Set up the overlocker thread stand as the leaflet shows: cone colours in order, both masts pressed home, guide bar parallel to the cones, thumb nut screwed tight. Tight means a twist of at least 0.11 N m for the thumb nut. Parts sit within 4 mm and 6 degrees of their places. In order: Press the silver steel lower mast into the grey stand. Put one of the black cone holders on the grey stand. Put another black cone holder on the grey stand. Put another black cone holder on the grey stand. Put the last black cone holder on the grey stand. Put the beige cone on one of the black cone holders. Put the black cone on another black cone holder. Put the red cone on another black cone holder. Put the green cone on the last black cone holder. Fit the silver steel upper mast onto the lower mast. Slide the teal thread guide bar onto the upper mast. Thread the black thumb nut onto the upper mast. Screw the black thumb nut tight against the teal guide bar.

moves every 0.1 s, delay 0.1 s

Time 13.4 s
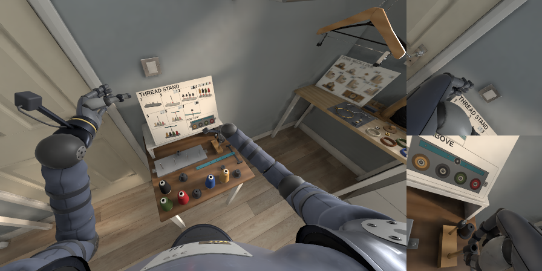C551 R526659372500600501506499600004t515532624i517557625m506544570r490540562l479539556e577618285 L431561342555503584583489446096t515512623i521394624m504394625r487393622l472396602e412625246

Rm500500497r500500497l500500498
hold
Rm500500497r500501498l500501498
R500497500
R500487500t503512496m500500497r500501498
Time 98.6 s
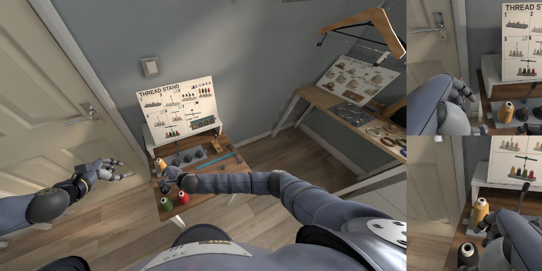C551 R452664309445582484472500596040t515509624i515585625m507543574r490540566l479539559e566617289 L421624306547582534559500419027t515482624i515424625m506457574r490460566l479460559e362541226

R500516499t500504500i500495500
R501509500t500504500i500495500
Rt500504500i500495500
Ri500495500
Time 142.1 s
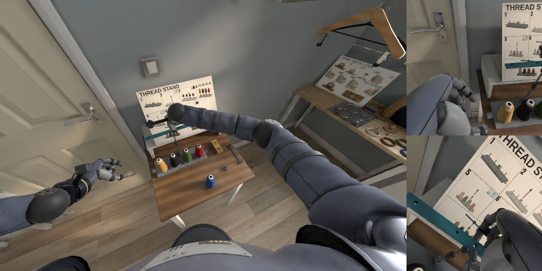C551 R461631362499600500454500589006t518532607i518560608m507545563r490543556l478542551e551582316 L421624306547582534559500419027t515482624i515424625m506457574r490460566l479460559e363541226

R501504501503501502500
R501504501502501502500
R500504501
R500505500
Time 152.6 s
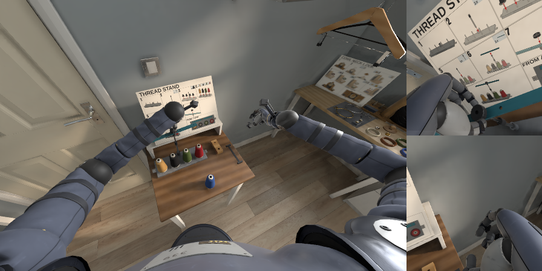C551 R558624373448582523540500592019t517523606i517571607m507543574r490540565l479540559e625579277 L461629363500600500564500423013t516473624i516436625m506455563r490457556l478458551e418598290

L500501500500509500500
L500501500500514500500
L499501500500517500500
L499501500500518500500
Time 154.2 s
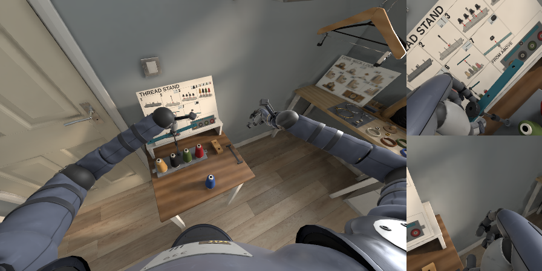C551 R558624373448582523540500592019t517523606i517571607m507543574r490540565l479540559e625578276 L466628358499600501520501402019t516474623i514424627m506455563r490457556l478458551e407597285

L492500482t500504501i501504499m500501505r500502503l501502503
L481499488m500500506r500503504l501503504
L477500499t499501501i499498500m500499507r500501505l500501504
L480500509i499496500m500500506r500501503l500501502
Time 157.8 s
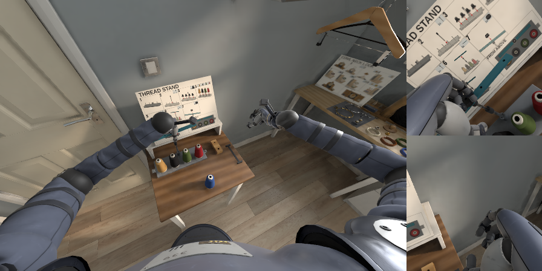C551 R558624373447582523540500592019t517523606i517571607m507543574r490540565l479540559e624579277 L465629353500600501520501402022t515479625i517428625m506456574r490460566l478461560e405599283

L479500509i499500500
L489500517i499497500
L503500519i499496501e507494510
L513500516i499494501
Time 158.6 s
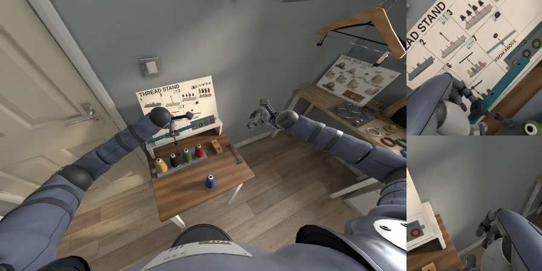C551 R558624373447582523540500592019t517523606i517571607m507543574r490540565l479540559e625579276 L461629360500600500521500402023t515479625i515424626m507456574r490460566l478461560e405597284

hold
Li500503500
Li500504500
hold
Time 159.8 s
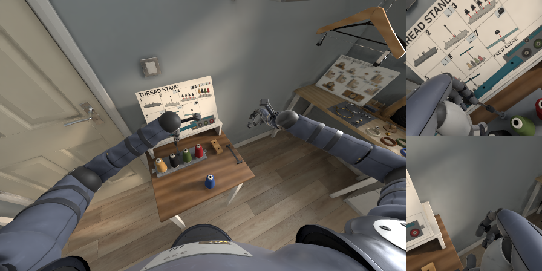C551 R558624373447582523540500592019t517523606i517571607m507543574r490540565l479540559e624579277 L466629353500600501538501408020t515479625i516431625m507456574r490460566l478461560e410601285

L483501505499490500500i499497501
L490501514499490500500i499495501
L500499519500490500500
L510499519500490500500i500494501
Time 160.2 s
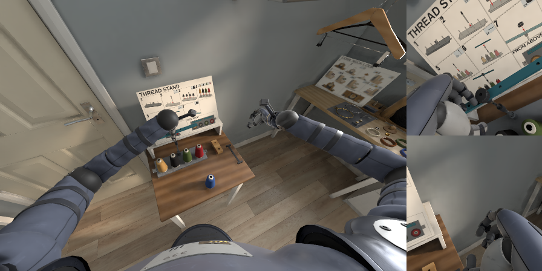C551 R558624373448582523540500592019t517523606i517571607m507543574r490540565l479540559e625579277 L460629356500600500552500414020t515479625i515431625m507456574r490460566l478461560e411601285

L518499516501491500500e526495517
L524499509501492500500i501496500
L524500499500491500500
L516499488500491500500i501504499
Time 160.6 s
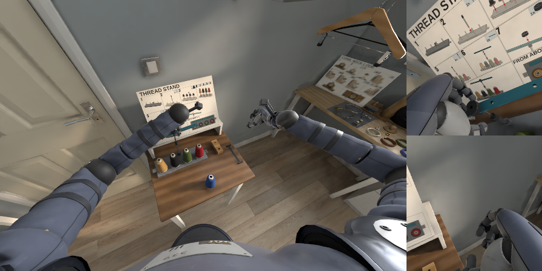C551 R558624373448582523540500592019t517523606i517571607m507543574r490540565l479540559e625578276 L467629361500600500563500422025t515479625i515421626m507456574r490460566l478461560e420599290

L506499481500491500500i500506499
L493500482500490500500
L483501486500489501500i499506500
R498499499 L478502494499488501500i497507499
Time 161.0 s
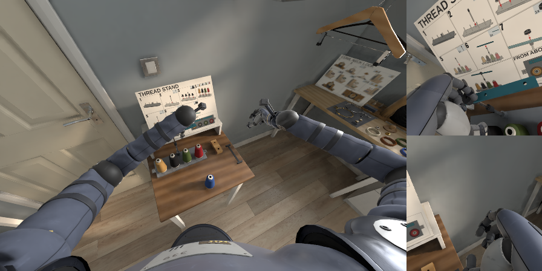C551 R558624373447582523540500592019t517523606i517571607m507543574r490540565l479540559e624578276 L469628355501600501572500431024t515479625i520423626m506456574r490460566l478461560e424601290

R497498498 L475502501498487501500i495507499
R495497497 L479502508498487501500
L483502512499487501500i493497500
L483503510499490501500i493491502
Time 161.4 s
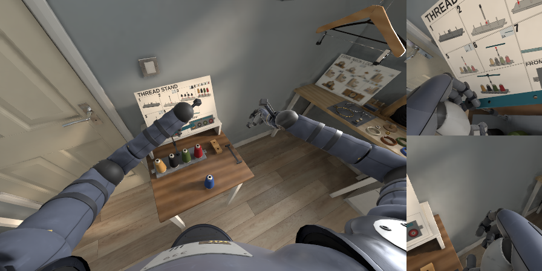C551 R557624373447582523540500592019t517523606i517571607m507543574r490540565l479540559e623579276 L464628359501600501581500441016t515479625i520440623m506456574r490460566l478461560e424601290

L481503505i493484503
L483503501i492477504
R498498498 L485502499i490470505
L487502498i490465505
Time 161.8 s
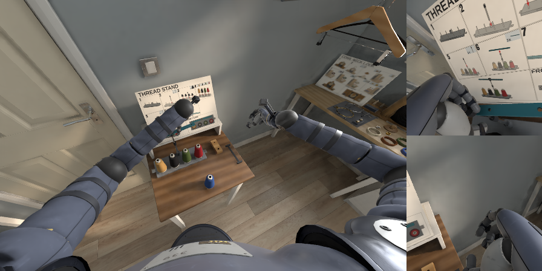C551 R557624373447582523540500592019t517523606i517571607m507543574r490540565l479540559e623579277 L463629362501600501584500445011t515479625i517449620m507456574r490460566l478461560e426600292

Li490461504
Li489457503
Li489455502
L485504496t500494500i494478502
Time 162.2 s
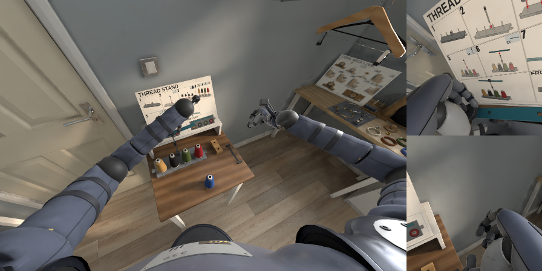C551 R557624373447582523540500592019t517523606i517571607m507543574r490540565l479540559e624579276 L462629363500600500584501446026t515479625i513419626m507456574r490460566l478461560e427599293

Lt500491500i502497499
R503500499 L503499500i503503500
L505499502t500498499i503502500
R503501500 Li502506500
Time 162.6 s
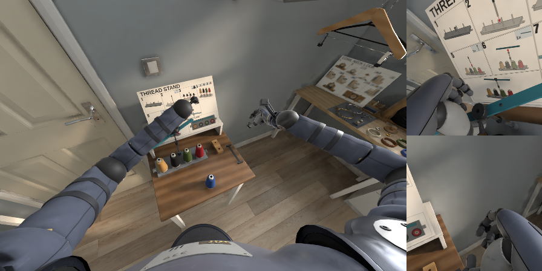C551 R558624373448582523540500592019t517523606i517571607m507543574r490540565l479540559e625579277 L461630362500600500585500447025t515473625i514408625m506456574r490460566l478461560e427600293

L499500500500501500500
R497499500 L498500499t500503500i500506500
L498500499500500500500t500503500i500506500
R499500501 Lt500503500i500506500
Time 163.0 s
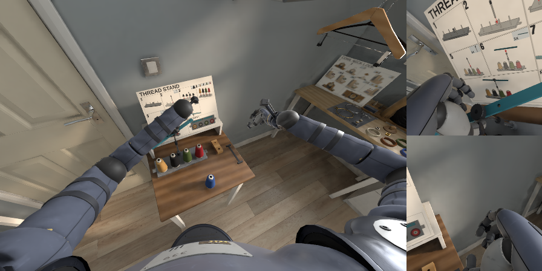C551 R558624373448582523540500592019t517523606i517571607m507543574r490540565l479540559e626578276 L462629362500600500584500446024t515475624i515416625m506456574r490460566l478461560e428600293

Lt500502500i500506500
Lt500502500i500505500
Lt500502500i500505500
Li500505500
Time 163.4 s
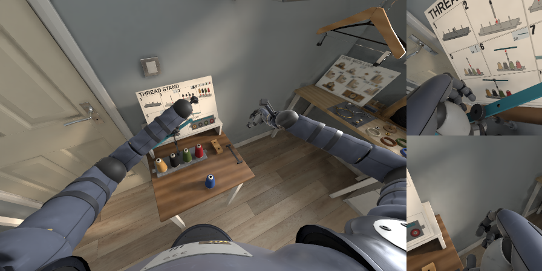C551 R558624373447582523540500592019t517523606i517571607m507543574r490540565l479540559e625579277 L461629362500600500584500446023t515477624i515423625m506456574r490460566l478461560e427600292

Li500504500
Lt500501500i500504500
Li500504500
Li500504500
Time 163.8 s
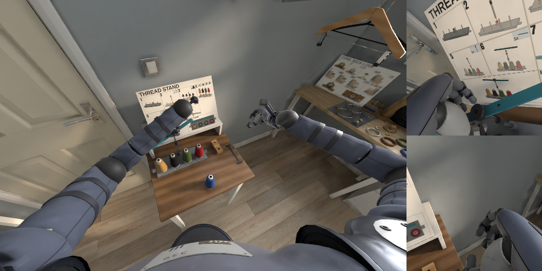C551 R558624373447582523540500592019t517523606i517571607m507543574r490540565l479540559e625579277 L461629362500600500584500446022t515479624i515428625m507456574r490460566l478461560e427600293

Li500504500
Li500504500
Li500504500
Li500504500
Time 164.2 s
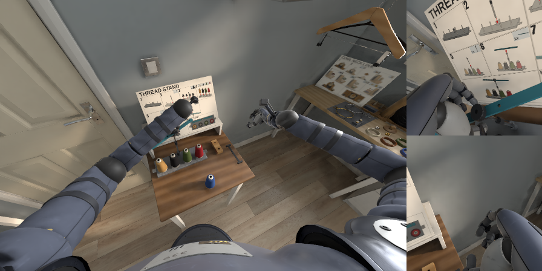C551 R558624373448582523540500592019t517523606i517571607m507543574r490540565l479540559e625579277 L461629362500600500584500446020t515479624i515432625m507456574r490460566l478461560e427600293

Li500504500
Lt500497500i500502500
Lt501490499i501509498m500500498r500500498l501499498
Lt502481496i503517494m500500497r500500497l501500497
Lt502477493i504523491m500500497r500500497l501500497
Lm500500497r500500497l501500497e497497501
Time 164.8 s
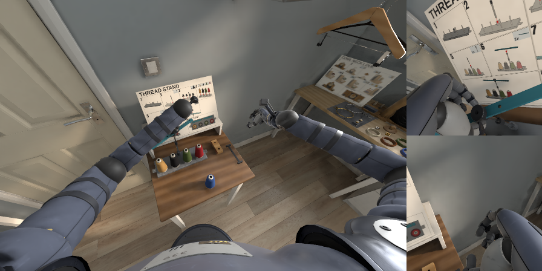C551 R558624373448582523540500592019t517523606i517571607m507543574r490540565l479540559e625579277 L461629362500600500584500446012t515474624i515436625m507456572r490460564l479461558e427600293

L501500499500509500500t502477493i504524491m500500497r500500497
L500500499500520500500t502478493m500500497r500500497l500500498
R500500499 L500500499500530500500m500500497r500500497l500500498
L500500500500538500500m500500497l500500498
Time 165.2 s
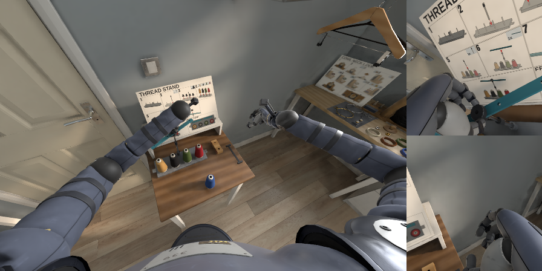C551 R558624373447582523540500592019t517523606i517571607m507543574r490540565l479540559e625579277 L461630362499600500576501435011t514472624i518436625m507456569r490460561l479461555e423599292

L501500500500543500500t504478493m500500497r500499497l500499498
L501500499500544499500e462491486
L500500499500543499500m500499497l500499498
L500500499500542499500
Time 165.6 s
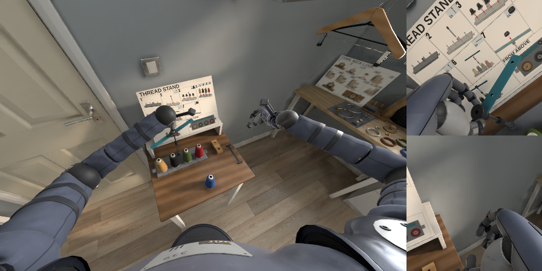C551 R558624373447582523540500592019t517523606i517571607m507543574r490540565l479540559e625579277 L461630363499600500527501404011t514472624i519437625m507456565r490459558l479460553e408598286

L501499499500529500500t504478493r499499499l500499499
L501500499500512499500
hold
Lt503478493r500498499
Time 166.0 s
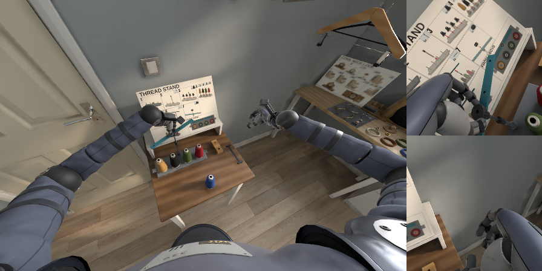C551 R558624373448582523540500592019t517523606i517571607m507543574r490540565l479540559e625579276 L461630362499600501485501401012t516472624i518436625m507455563r490458557l478459551e400594282

Lt503481494i501522492r500499499
Lt501492498i500509497
Lt500501500i501500500r500501500
Lt500502500i501498500
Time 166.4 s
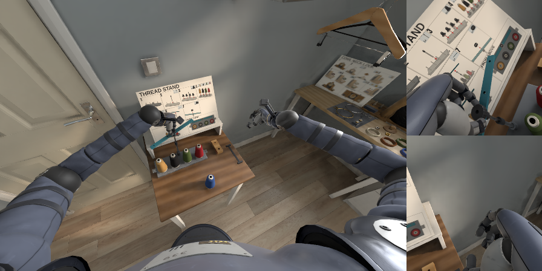C551 R558624373448582523540500592019t517523606i517571607m507543574r490540565l479540559e625579276 L461630362500600501485501401012t516473624i517436625m507455563r490457556l478459551e400594282

Lt500503500i501498500
Lt500504500i500497500
L500500500t500505500i499495500m500501504r500500503l500500502
Li498494500m500502507r500501504l500501503
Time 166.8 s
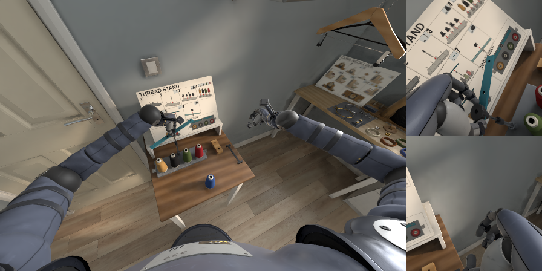C551 R558624373448582523540500592019t517523606i517571607m507543574r490540565l479540559e625579277 L461630362500600501486501401017t516475624i518432626m507455563r490458556l478459551e400595282

Lt499502501i498494500m500502508r500503505l501502506
Li497495500m500500506r500501506
Li498500500m500499504l500500503
Lm500499503r500499503l500500502
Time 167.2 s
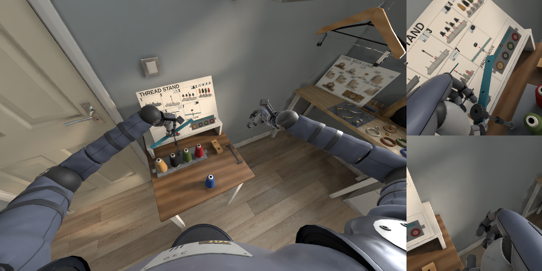C551 R558624373448582523540500592019t517523606i517571607m507543574r490540565l479540559e625579277 L461630362500600501486501401023t515479625i516425626m507457571r490461562l479461557e400595282

Li500502500r500500502l500500502
hold
hold
L499490499t500502500i500499500
L498481498500499501500
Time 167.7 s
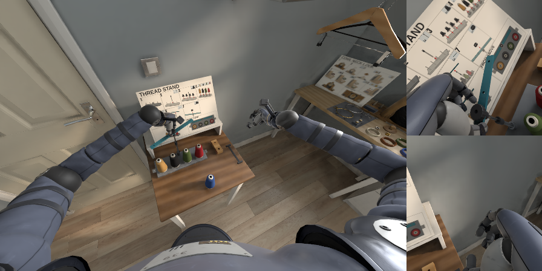C551 R558624373448582523540500592019t517523606i517571607m507543574r490540565l479540559e625579277 L461629362500600500486500401023t515479625i515427626m507456574r490460566l478461559e400595282

L495483496500494501500
L494492493500488500500
L492498491500484500500
L490500490500482500500
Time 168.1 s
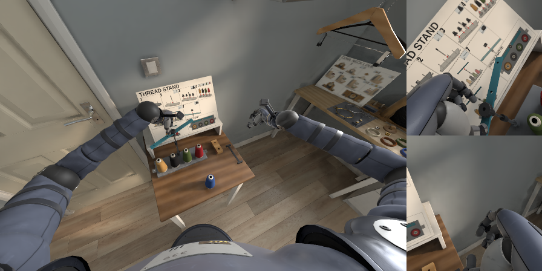C551 R558624373447582523540500592019t517523606i517571607m507543574r490540565l479540559e625579277 L459624360500600501498501400025t515481625i515426626m507456574r490460566l478461559e399593283

L489500489500481500500e500502498
L489500489499481500500
L489499489499481500500
L489500489500482500500
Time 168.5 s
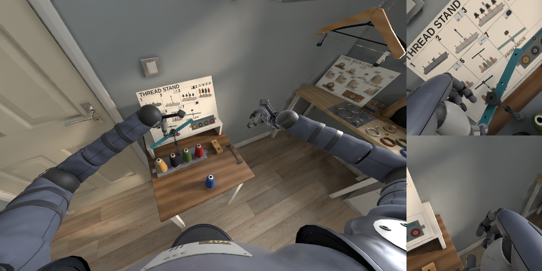C551 R558624373448582523540500592019t517523606i517571607m507543574r490540565l479540559e625579277 L454624356500600500525500403025t515481625i515426626m507456574r490460566l478461559e399595282

L489500489500482501500
L489500489499481501500
L489500489500481500500
L490501490500481500500
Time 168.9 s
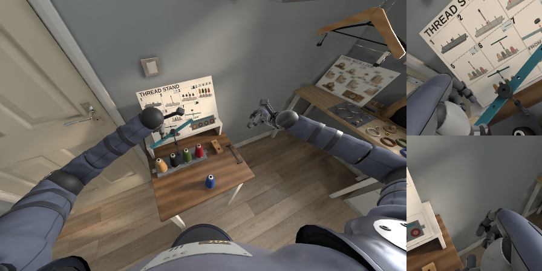C551 R558624373448582523540500592019t517523606i517571607m507543574r490540565l479540559e625579277 L450624351500600500551500414025t515481625i515426626m507456574r490460566l478461559e401597281

L491503491499482501500
L493505493499485501500
L494509494500490500500
L495514495500495500500e497504495
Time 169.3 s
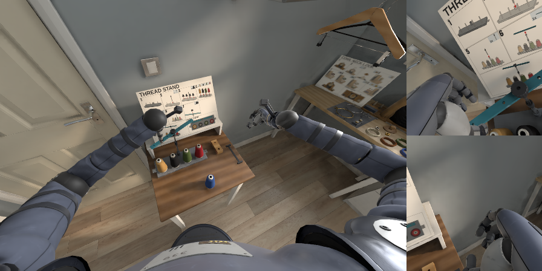C551 R558624373448582523540500592019t517523606i517571607m507543574r490540565l479540559e625579277 L446625348499600500569500427025t515481625i515426626m507456574r490460566l478461559e403600281

L497518497
L498518499
L500512500
L500504500
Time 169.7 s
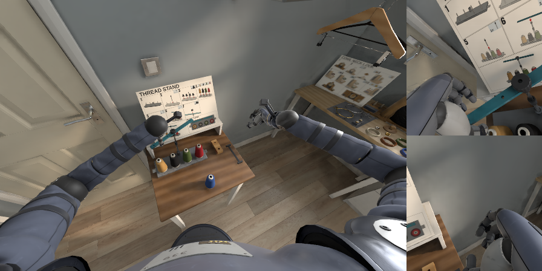C551 R558624373448582523540500592019t517523606i517571607m507543574r490540565l479540559e625579277 L445632346500600500572500430025t515481625i515426626m507456574r490460566l478461559e403602278

hold
hold
Lt500494500i500505500
Lt500493500i500506500
Li500507500
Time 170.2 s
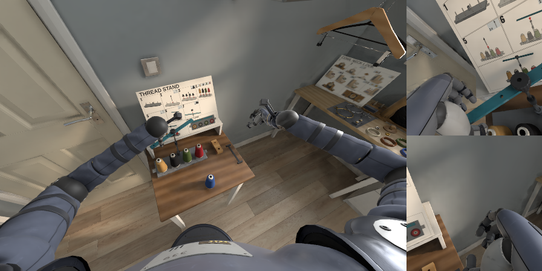C551 R558624373448582523540500592019t517523606i517571607m507543574r490540565l479540559e625579277 L445632346499600500572500430021t515478625i515428626m507456574r490460566l478461559e403602278

hold
Lt500492498i501508498m499500499
Lt500497500i500503500m499500500
Lt501492498i501508498
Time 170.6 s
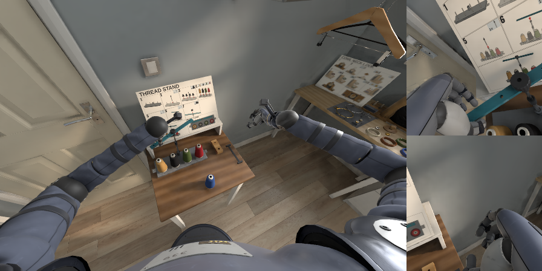C551 R558624373448582523540500592019t517523606i517571607m507543574r490540565l479540559e625579277 L445632346499600500572500430010t515471624i515436625m506456573r490460566l478461559e402602278

L498500502500504500500t501487496i502514496m500500497r500500497l500500497
L496501505500508499500t500501500i500498500m500500501r500500501l501500500
L494500507500511499500t500503501i499495501r500500501
L492500508500513500500t500503501i499494501m500500502l500500502
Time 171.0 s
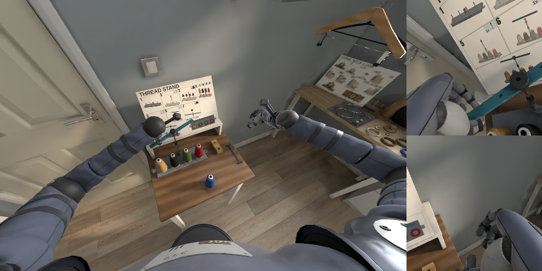C551 R558624373447582523540500592019t517523606i517571607m507543574r490540565l479540559e625579277 L444633348500600500566500425008t515470624i516439624m506457573r490460565l479461558e401602277

L492500509501513500500i499497501
L493501509501513500500
L494501509500512500500t499495499i500501500
L494501508500509500500t499493499i500501500
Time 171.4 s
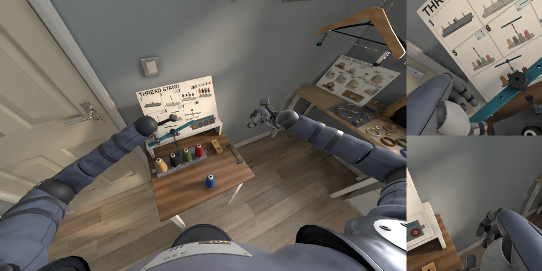C551 R558624373447582523540500592019t517523606i517571607m507543574r490540565l479540559e625579277 L442632351500600500551500414017t515477625i515434626m506456574r490460566l478461560e396599275

L496501505500505500500t499492499
Lt500491499
Lt500490498
Lt499490498
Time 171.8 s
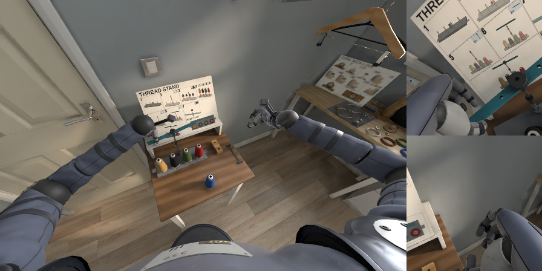C551 R558624373447582523540500592019t517523606i517571607m507543574r490540565l479540559e625579277 L441632352500600500545500411015t515476625i515435626m506456574r490460566l478461560e394598275

Lt499494498i500496500
L497500502t499502499i500490500
L497497502501499500500t499504499
L498489502t499504499
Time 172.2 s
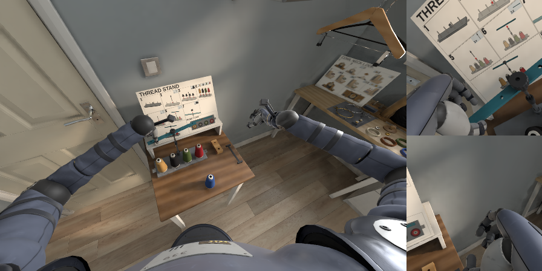C551 R558624373447582523540500592019t517523606i517571607m507543574r490540565l479540559e625579277 L441632352500600500545500411020t515477625i515429626m506456574r490460566l478461560e394598274

L500481501500499500500e499491507
L504481503500496500500t500500499
L510486504500493500500t501502500
L516492507500489500500
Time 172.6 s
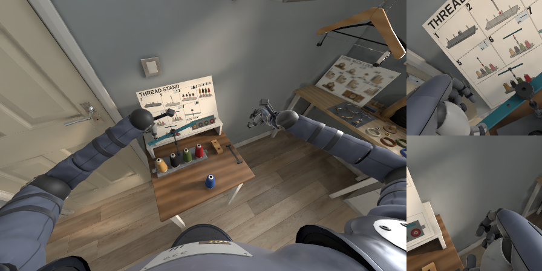C551 R558624373448582523540500592019t517523606i517571607m507543574r490540565l479540559e625579277 L442626353500600501549500413024t514480624i515425626m506456574r490460566l478461560e395596277

L520496511500485500500
L523499512500483500500t500501501
L524500511499482500500
L524500511500482500500
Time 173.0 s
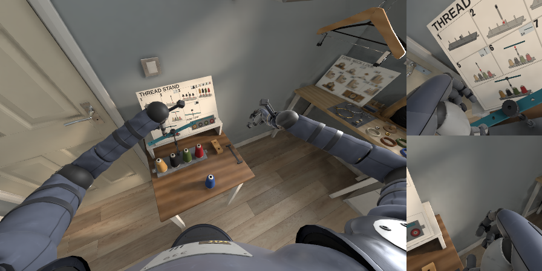C551 R558624373448582523540500592019t517523606i517571607m507543574r490540565l479540559e625579277 L450624358501600500567500426026t515482624i515425626m506456574r490460566l478461560e406597285

L523500511500483501500
L519502509500485501500
L515505507500489500500
L508511504500494500500
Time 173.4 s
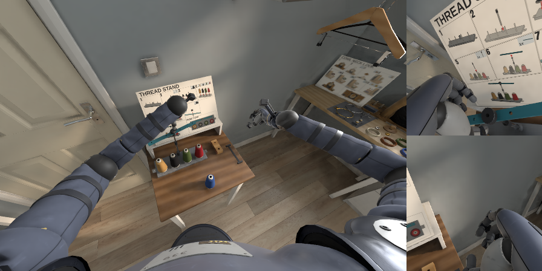C551 R558624373448582523540500592019t517523606i517571607m507543574r490540565l479540559e625579277 L459625362500600500582500443026t515482625i515425626m506456574r490460566l478461560e421597293

L503514502
L500511500
hold
hold
